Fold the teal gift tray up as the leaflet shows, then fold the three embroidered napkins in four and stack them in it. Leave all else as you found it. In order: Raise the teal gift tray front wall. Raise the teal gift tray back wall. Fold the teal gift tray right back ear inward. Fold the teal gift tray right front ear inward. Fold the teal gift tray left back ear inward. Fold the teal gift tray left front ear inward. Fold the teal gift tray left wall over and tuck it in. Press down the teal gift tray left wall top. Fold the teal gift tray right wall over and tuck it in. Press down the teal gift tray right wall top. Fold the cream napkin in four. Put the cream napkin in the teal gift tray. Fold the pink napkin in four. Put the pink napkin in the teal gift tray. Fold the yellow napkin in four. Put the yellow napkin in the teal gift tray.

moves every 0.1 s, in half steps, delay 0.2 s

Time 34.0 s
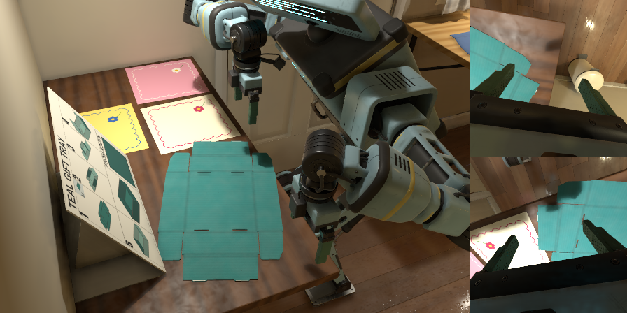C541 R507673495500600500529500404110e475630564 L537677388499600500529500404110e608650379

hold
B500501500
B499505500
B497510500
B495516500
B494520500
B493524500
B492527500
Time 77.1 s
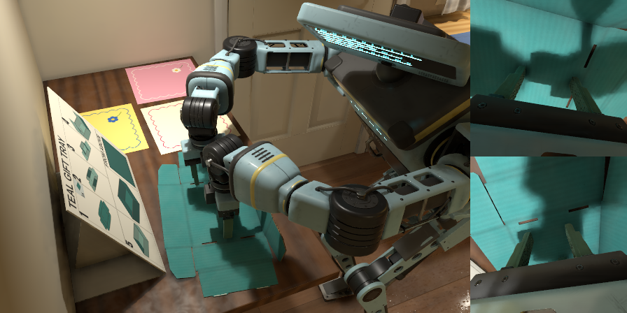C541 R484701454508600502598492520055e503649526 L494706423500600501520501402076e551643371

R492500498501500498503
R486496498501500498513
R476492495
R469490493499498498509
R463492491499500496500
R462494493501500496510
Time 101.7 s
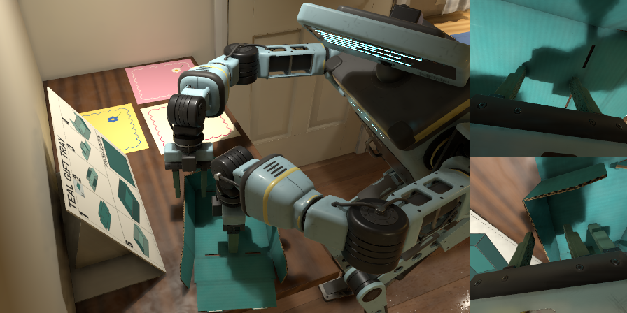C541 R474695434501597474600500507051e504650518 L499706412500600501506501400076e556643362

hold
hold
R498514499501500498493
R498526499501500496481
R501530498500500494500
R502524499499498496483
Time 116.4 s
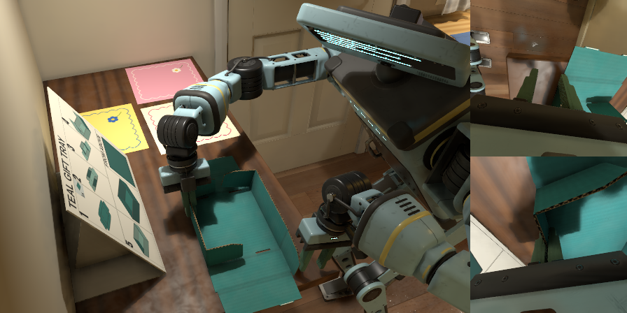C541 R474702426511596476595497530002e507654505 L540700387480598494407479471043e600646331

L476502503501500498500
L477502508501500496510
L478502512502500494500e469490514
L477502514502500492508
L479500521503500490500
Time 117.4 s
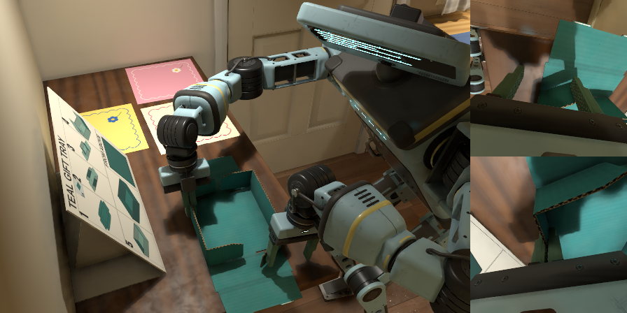C541 R474702426511596476595497531002e507654505 L529700393488599496405488470080e586644337

L497500518502500494503
L494498534503498489500
L489498536504498487500
L486500533503500489495
L484498531503500490500
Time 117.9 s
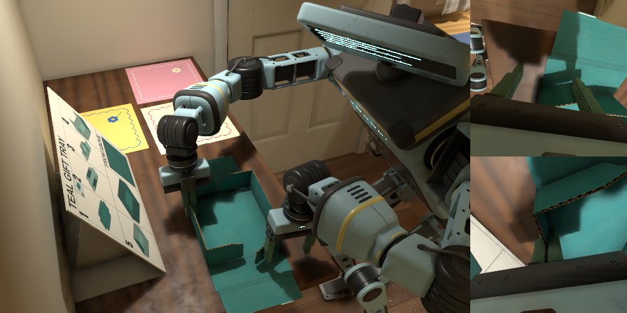C541 R474702426511596476595497530002e507654505 L529700397494600498405493469083e580643340

L485498529502500492486
L484498526e473494521
L482500526501500498485e475492520
L482500524e478494518
L487502523500500500486
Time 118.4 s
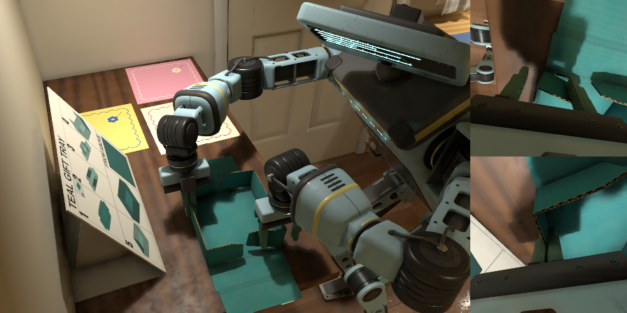C541 R474702426511596476595497530002e507654505 L524699405500600500405500468059e572642346

L490500520
L492500520500500500489
L494502519
L499502518502502501490
L501500517502500501491
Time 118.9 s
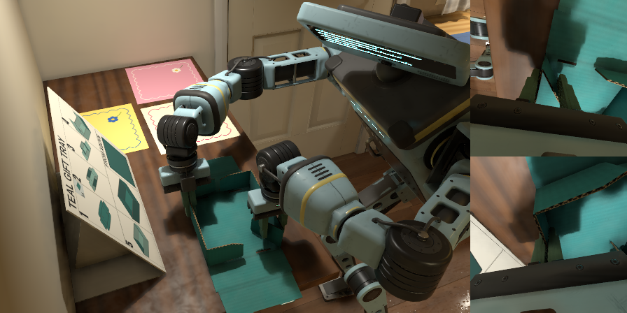C541 R474702426511596476595497530002e507654505 L522699411501600500405501468028e567642350

L500500515499500502494
L503500511
L504500507
hold
hold
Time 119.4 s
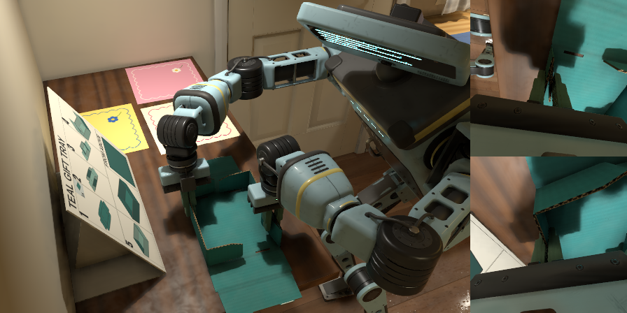C541 R474702426511596476595497530002e507654505 L522699415500600500405500469012e565642352

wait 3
L498500491500500500517
L499500483500500500538
L500500473
L502500465501500498534
L510496459
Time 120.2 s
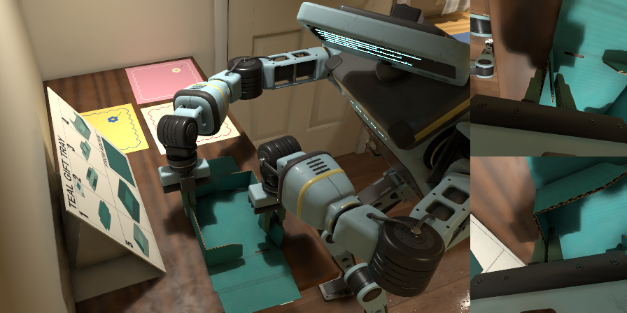C541 R474702426511596476595497530002e507654505 L522699413500600500405500469037e567642350

L517494457e536494471
L520488456
L517484459
L509484471
L502486486500500500500
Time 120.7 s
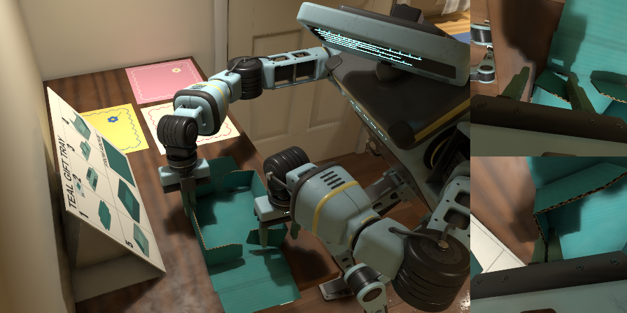C541 R474702426511596476595497530002e507654505 L526697402500600500405500469063e577642342

L497478489500500500497
L494470486500500500495
L494466479
L493466475500498500495
L494476471506488500500
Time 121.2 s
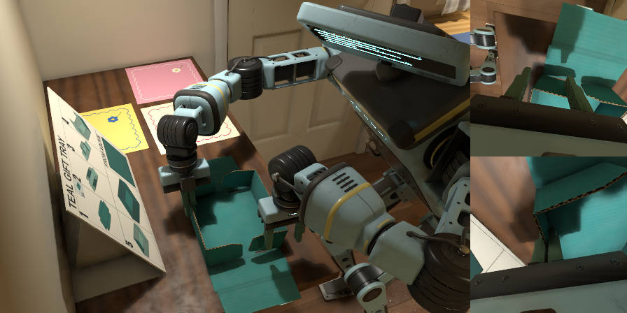C541 R474702426511596476595497530002e507654505 L526691397500600500405500469058e580639341

L495490469513478500494
L497496468517472499500
L497496468516472501495e535506479
L497496468516472501500e535506481
L497496468516470501495e537508482
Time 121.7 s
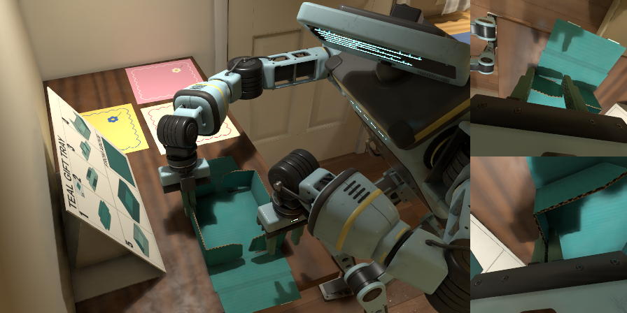C541 R474702426511596476595497530002e507653505 L525686389500599510412504453042e588640336

L497498470519470499500e534508483
L495498469519472499494
L496498472516472501500
L496498472516472501497
L496500472518472497500
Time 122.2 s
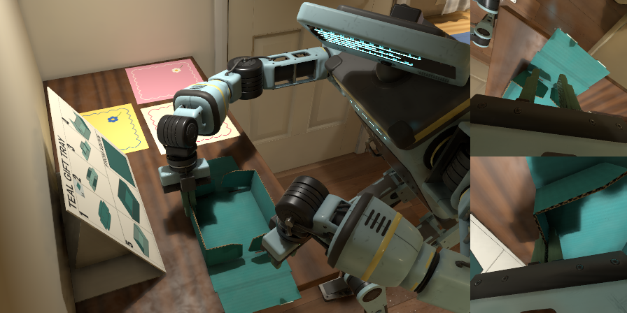C541 R474702426511596476595497530002e507654505 L524685380494596526427514433031e597643332

L495502474519472493500
L495504475517474491500
L495506474518474489496
L496508472519474487500
L494510471518474489500
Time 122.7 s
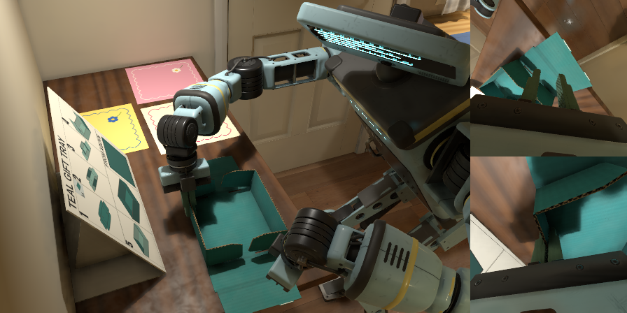C541 R474702426511596476595497530002e507654505 L524685373490591540448529420024e603646330

L494512473518474489500
L495516474519476487496
L494518473519476487500
L493520475516474488500
L494520477516474488500
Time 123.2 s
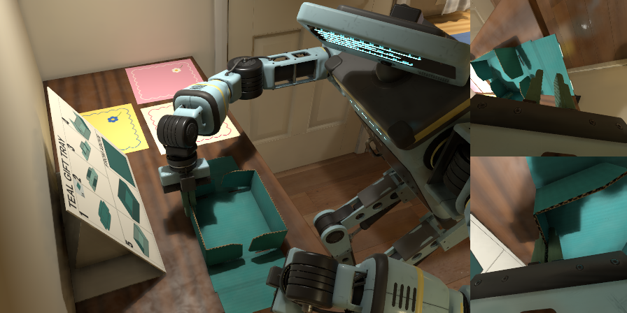C541 R474702426511596476595497530002e507654505 L522688365490584553473549417020e604649330

L494524479518474489496
L493526481518474489500e509506498
L494526484518474489500
L496526486518474489500
L497530491519476487497
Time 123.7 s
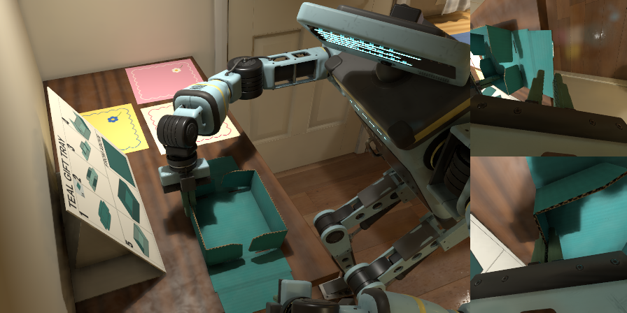C541 R474702426511596476595497530002e507653505 L521694359484575564499564424016e606652329

L495532494518478489500
L496534501517482493500
L496540507517488499500
L497544511516496503500
L497542511511500503500
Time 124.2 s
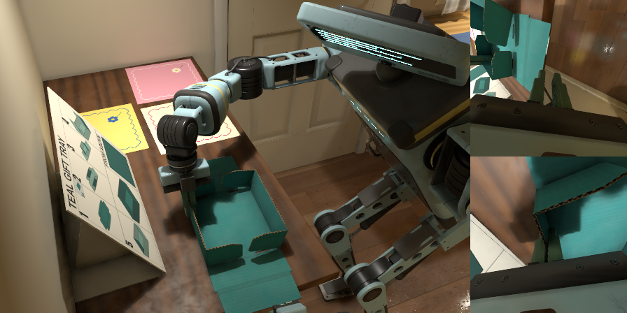C541 R474702426511596476595497530002e507654505 L520703358477565572520576438013e608657329

L495534511508500502500
L498524508506500502500
L499514504504500501500
L499508502502500501500
hold
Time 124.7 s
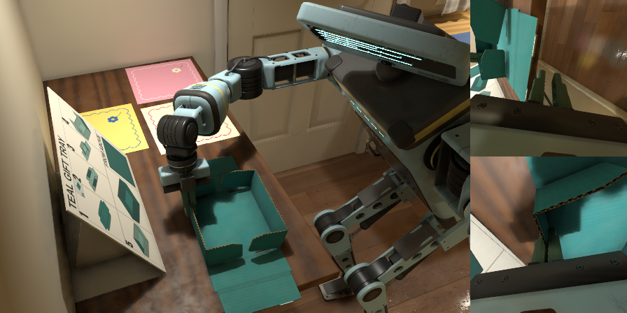C541 R474702426511596476595497530002e507654505 L519712360475558578518582445013e606662330

hold
hold
L489502509500502500500
L482502520500504500500
L482502526e480496504
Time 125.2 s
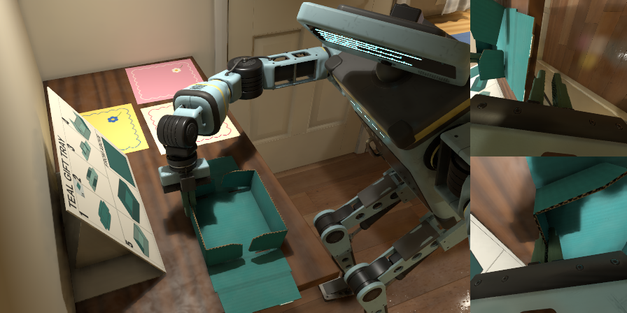C541 R474702426511596476595497530002e507654505 L518713361475557578518582446013e605663330

L489500524
L495492517
L498486508
L498476501
L498470501
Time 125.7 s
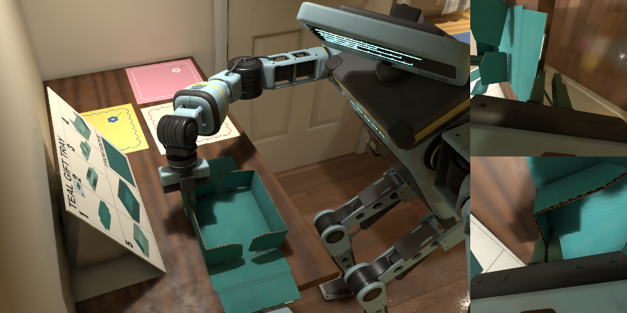C541 R474702426511596476595497530002e507654505 L515711366476557578517582445013e603662331

L497466503
L498464506
L497462510
L494462513
L493462517
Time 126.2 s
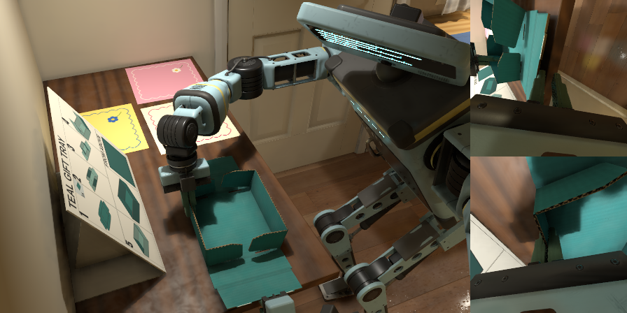C541 R474702426511596476595497530002e507653505 L515702368476558578517582445013e604659330

L491462522
L491464529e494482500
L488466534
L486470540498500499500
L487472542496500499500
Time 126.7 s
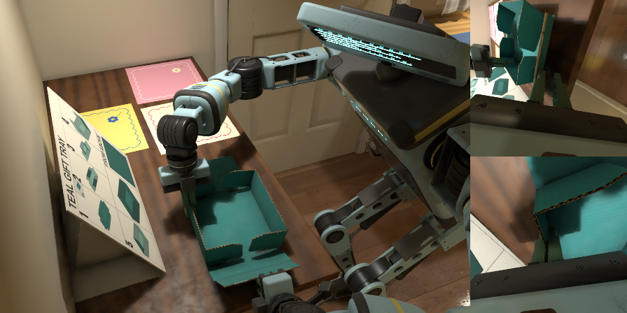C541 R474702426511596476595497530002e507654505 L513692374476557578517582445013e603655330

L487474542492500498500
L487478542489500497504
L485484542485500495500
L485490542483500495508
L487492538483500495500e467472513
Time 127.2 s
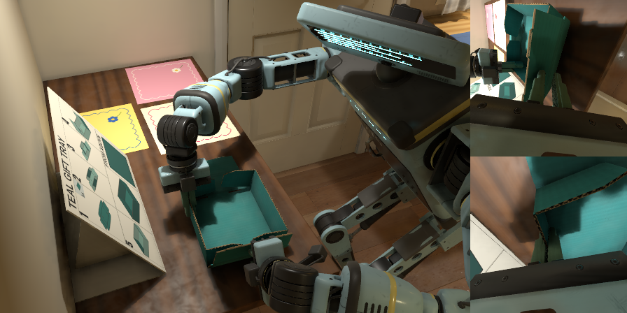C541 R474702426511596476595497530002e507654505 L509685386478565573519576438017e597651332

L489496536483500495505
L490498533485502495500
L492502527487502496504
L494504521489500497500
L495504517492500498500
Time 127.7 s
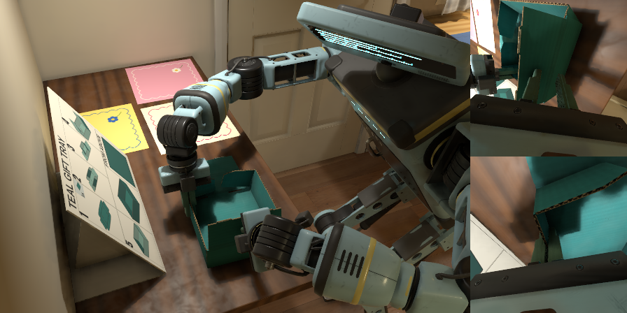C541 R474702426511596476595497530002e507654505 L506684395481576562523565427030e589645335

L495502511496500499500
hold
hold
hold
hold
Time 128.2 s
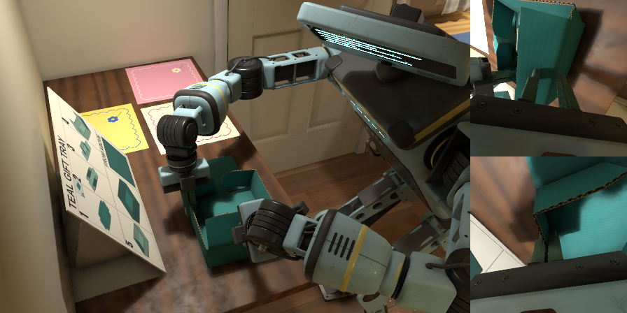C541 R474702426511596476595497530002e507654505 L506684397482579558524561424030e587643336

L500506506502498501517
L500510513
L497512516498498499500
L495512517492500498503
L495512515490500497500
L496512513489500497503
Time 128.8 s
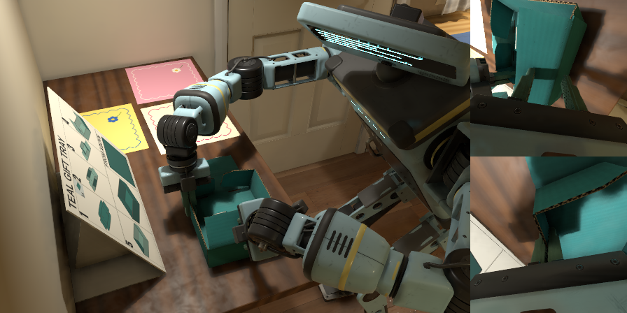C541 R474702426511596476595497531002e507654505 L505687400482581556525559423048e585643337

L497514511485502495500
L497518510483502495500e476480516
L498520508483500493500
L498518506483500493500
hold
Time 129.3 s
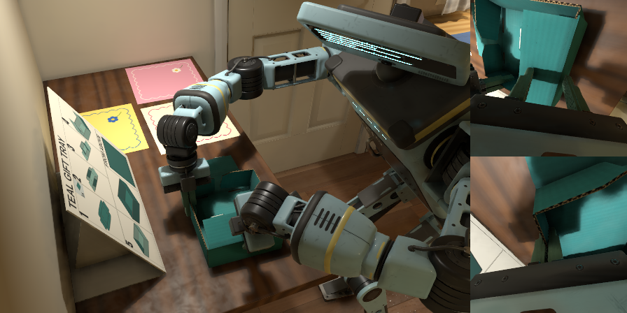C541 R474702426511596476595497531002e507653505 L505690402486588544528547416051e580639341

hold
L499506498
hold
hold
hold
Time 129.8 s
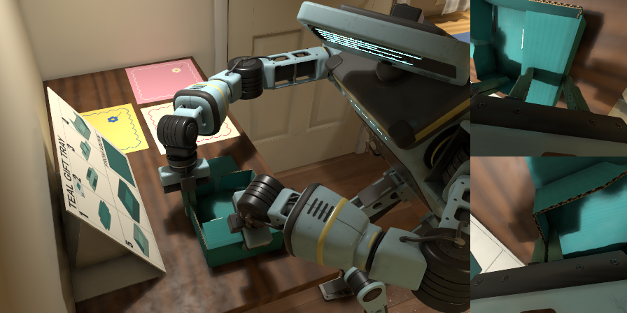C541 R474702426511596476595497531002e507653505 L505691403487590541528543414051e578638342

L500510500492498498500
L502518499487498496496
L502522499485500495500
L502524501483500493494
L502524499483500493500
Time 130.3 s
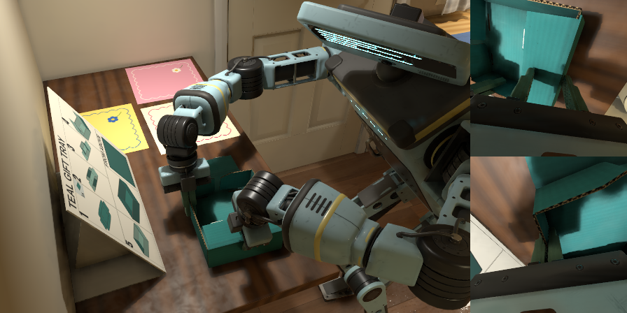C541 R474702426511596476595497531002e507653505 L505693402488594533530535411047e576637344

L502524501483500493492
L503524497483500493500
L501524498483502493490e479488521
L501522496483502493500
L500520500485500493500
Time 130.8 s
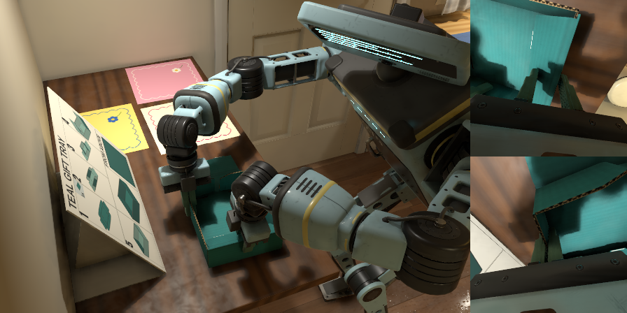C541 R474702426511596476595497531002e507654505 L506696401494598517532518407028e572633348

hold
L500512500
hold
hold
L501508498497502497492
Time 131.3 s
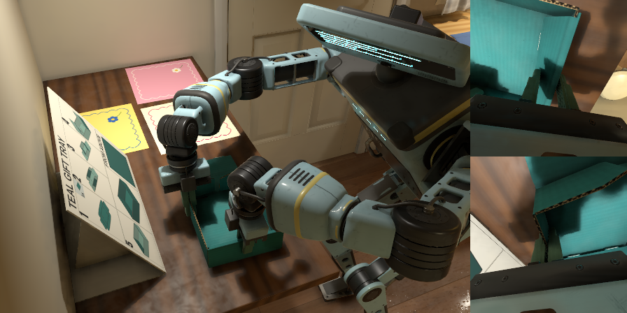C541 R474702426511596476595497531002e507654505 L506698401496599510532510406028e569632351

L502506494493502496490
L501504496492500498492
L501504496492500498500
L502504494491500495500
L502506492491500495490
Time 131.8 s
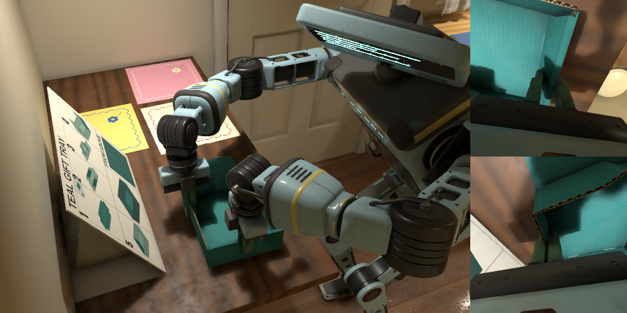C541 R474702426511596476595497531002e507654505 L506698400498600504532505405020e568631352

L502506492494500498490
L503506490494500498490
hold
hold
hold
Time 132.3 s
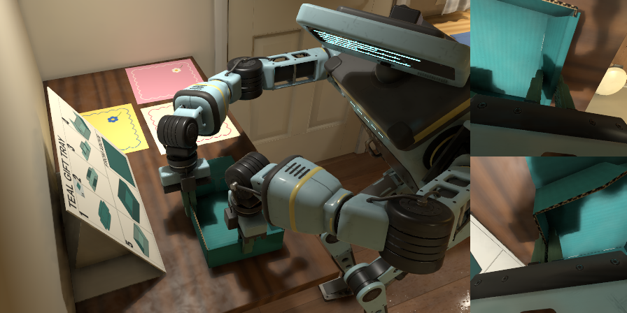C541 R474702426511596476595497531002e507654505 L506698399499600502532502405019e567631353

L500504500495500496510
L498502506495500496513
L497506510
L498514508498500499505
L498520506
L499522504
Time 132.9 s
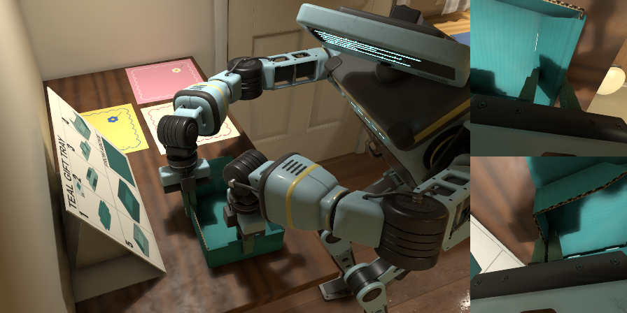C541 R474702426511596476595497531002e507654505 L506699401500600501532501405038e566631355

L497518503
L498512501500500500495
L499510498500500500500
L501512498500500500490
L501510496
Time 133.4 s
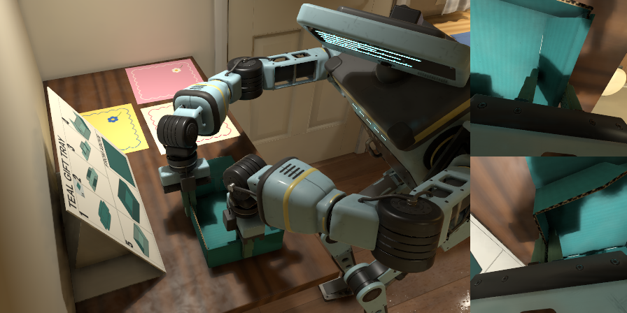C541 R474702426511596476595497531002e507654505 L505702401500600500532500405034e565632355

L501510496500500500490
L502510492e500498500
L502510492499500498490
L503510490497500497490
L503510489496500499490
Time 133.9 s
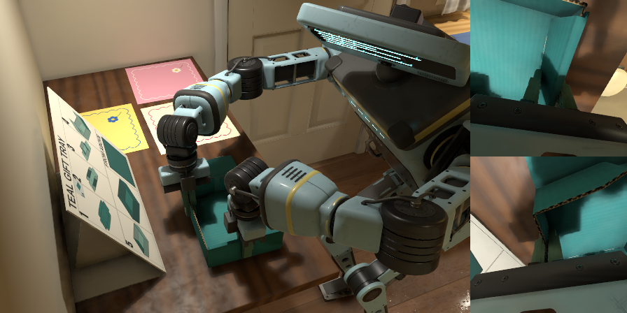C541 R474702426511596476595497531002e507654505 L506702400499600502532502405023e566632354

hold
hold
hold
hold
L503506490495500496490
L503502489
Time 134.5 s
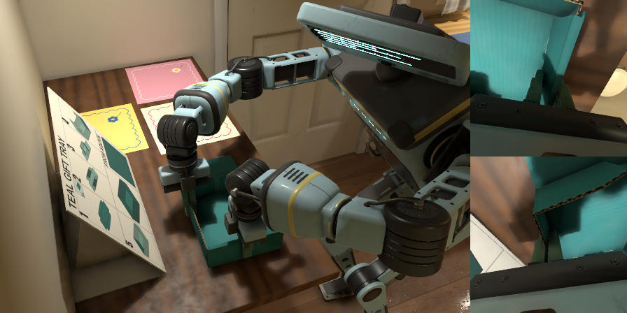C541 R474702426511596476595497531002e507654505 L506702400499600503532503405019e567632353

L502500492493500496492
L501496496493500496493
L501496498496500499494
L499498502498500499495
hold
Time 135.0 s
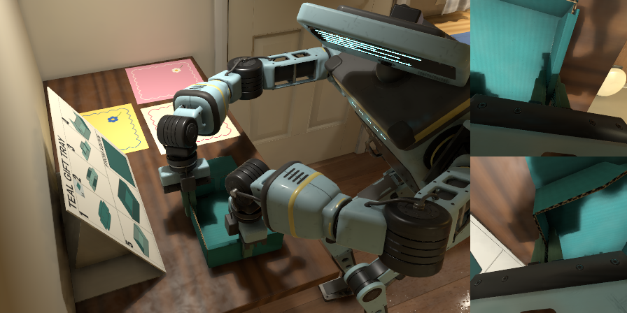C541 R474702426511596476595496531002e507654505 L506702398500600501532501405009e567632353

hold
L498498499500502500507
L498500499
L500504500
L500506500
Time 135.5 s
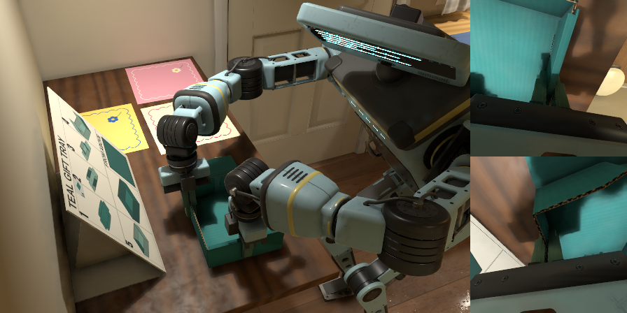C541 R474702426511596476595497531002e507654505 L506702398501600500532500405009e567632353

L500508500500500500500
L500512500
L500514500
L500516500
L500520500
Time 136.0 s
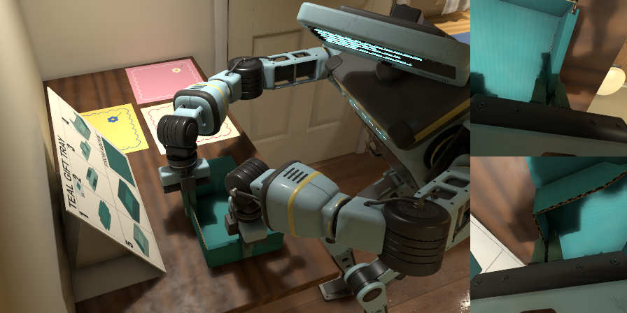C541 R474702426511596476595497531002e507654505 L506702398500600500532500405009e567632353

L500520500
hold
hold
L502522501
L502524501
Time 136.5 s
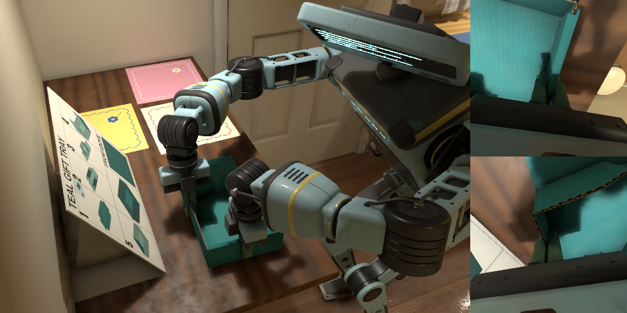C541 R474702426511596476595497531002e507654505 L506702398500600500532500405009e567632353

L502526501
L502526501
L502526501
L502526501501500498507
hold
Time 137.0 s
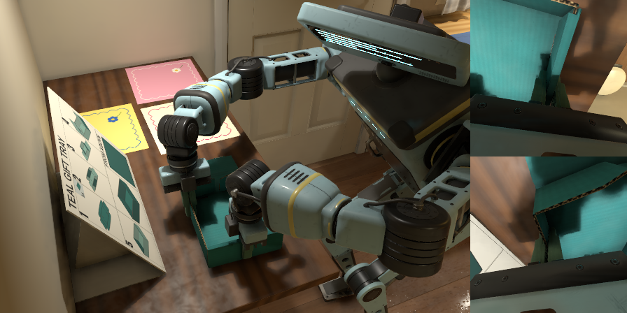C541 R474702426511596476595497531002e507654505 L506703398499600500532500405009e567633353

hold
hold
hold
hold
L500516500
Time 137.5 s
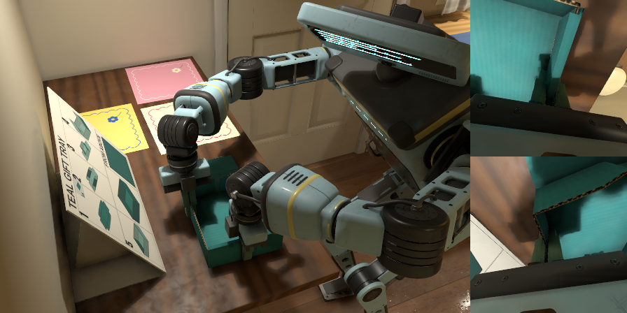C541 R474702426511596476595497531002e507654505 L506704398499600500532500405009e566633353

hold
hold
L500508500501500498510
L500500500501500498513
L501492498
L501484498
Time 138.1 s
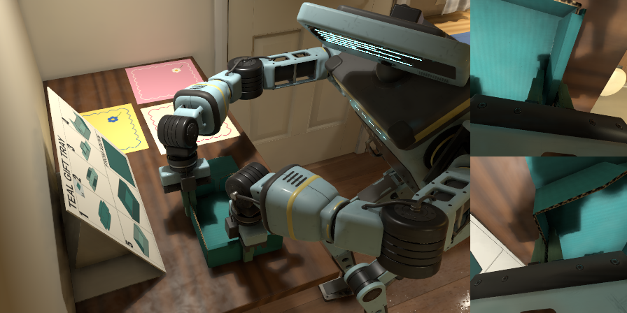C541 R474702426511596476595497531002e507654505 L506705398500600500532500405022e566633353

L498472499e503478505
L498456499e505472506
L498446499
L498446499
L498454499
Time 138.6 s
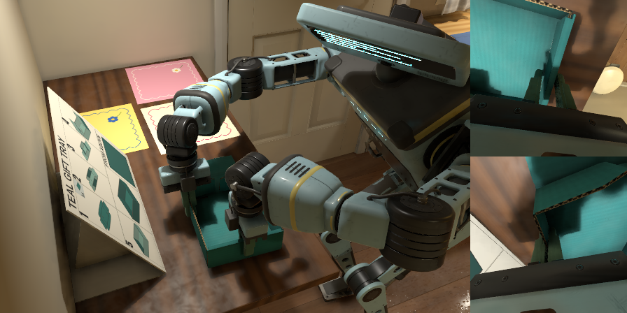C541 R474702426511596476595497531002e507654505 L507695398500600500532500405022e568628353

L498464499
L500480500
hold
hold
hold
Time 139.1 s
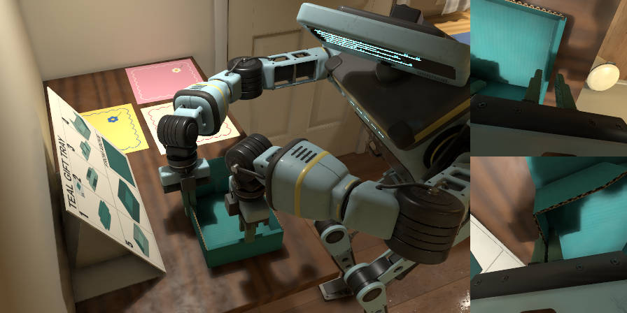C541 R474702426511596476595497531002e507654505 L507687398500600500532500405022e569625354

L501504490
L503508482
L505510483
L503512489
L502514494
L501514498
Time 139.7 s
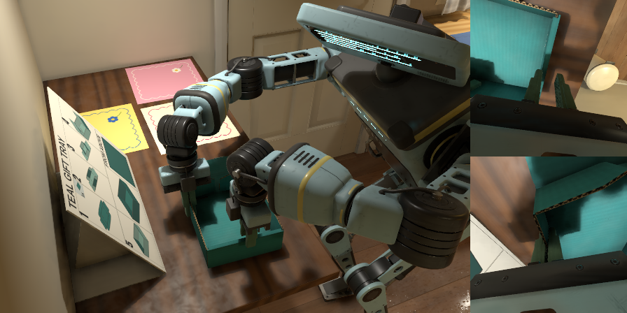C541 R474702426511596476595497531002e507654505 L507688395500600500532500405022e570627352

L498514499
L498516499
L498520499
L499522498
hold
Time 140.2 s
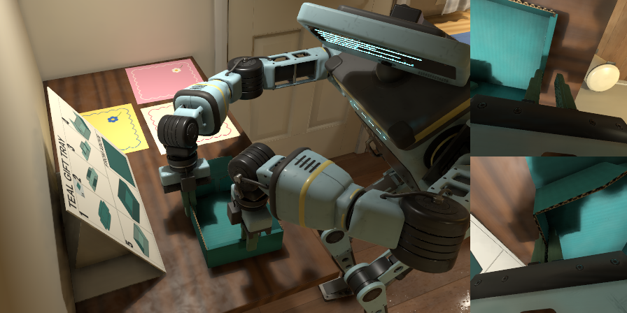C541 R474702426511596476595497530002e507654505 L508690395499600501532501405022e570627351

L499522498
hold
hold
hold
R501506498502500499511 L499510498e496494505
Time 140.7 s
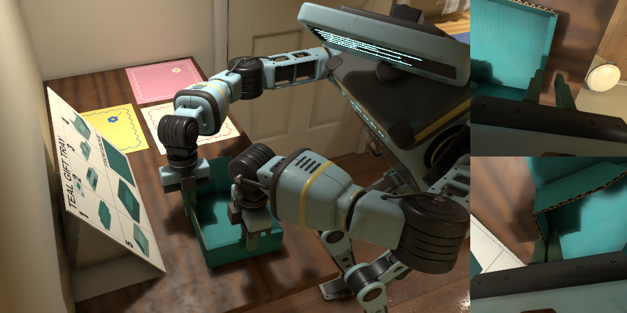C541 R474702426511596476595497530002e507654505 L508690395499600501532501405022e571628351

R501502498502500499522 L499500498
R500500500 L499498498
R500492500 L501496498498500499503
R498488501 L500490500
R498484501 L499486502500500500504
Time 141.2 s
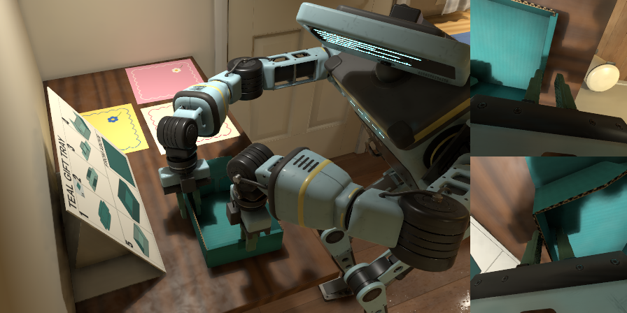C541 R474702426511597477595496531024e507653505 L507690395500600500532500405022e570626352

R497476503 L499484504
R496464507500500500504 L498484506500500500504
R495454511 L498486508
R494448513500502500504 L497490510500500500505
R494458519502506501500 L495494515
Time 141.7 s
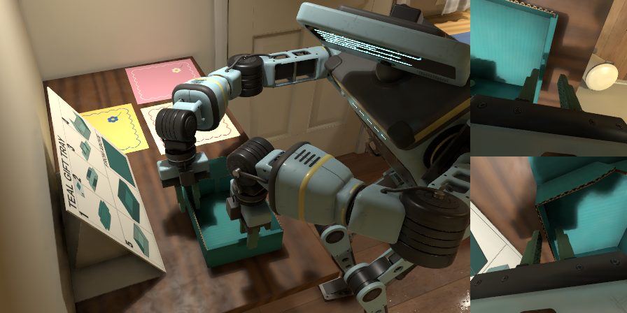C541 R473695427511597477595496530028e507649505 L507686396500600500532500405033e570625352

R493472523504512501506 L494496521500500500504
R495484532508520500500e494480525 L492498525
R497490539512526502506 L490498526500500500505
R499492544514530502500 L490498526
R501494546512530502505 L492498527500500500504
